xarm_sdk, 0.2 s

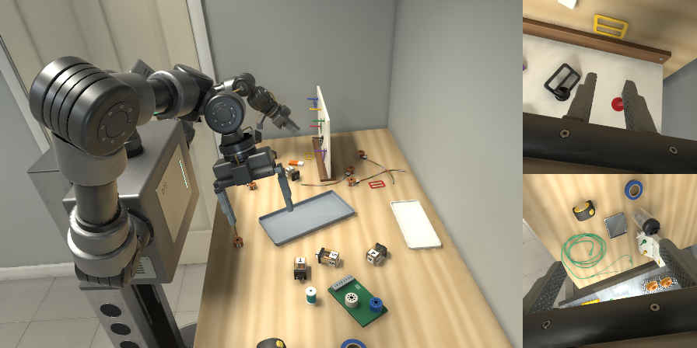R 370 -186 388, 21 -26 -94, 98 3 21, 110. L 438 640 122, 66 2 -75, -4 100 0, 32. Base. Camera 465 -776 879, -11 82 -56, 99 6 -11
right.set_servo_cartesian([370.2, -185.8, 387.9, 167.3, 15.1, 88.3])
right.set_gripper_position(850)
left.set_servo_cartesian([438.5, 639.9, 121.8, -179.9, 41.6, -177.8])
left.set_gripper_position(244)
base.move(0.0, 0.0, 0.0)

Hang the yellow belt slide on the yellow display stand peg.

right.set_servo_cartesian([370.7, -185.9, 387.6, 167.4, 15.1, 88.3])
left.set_servo_cartesian([452.6, 630.3, 72.0, -179.9, 34.5, -178.5])
left.set_gripper_position(498)
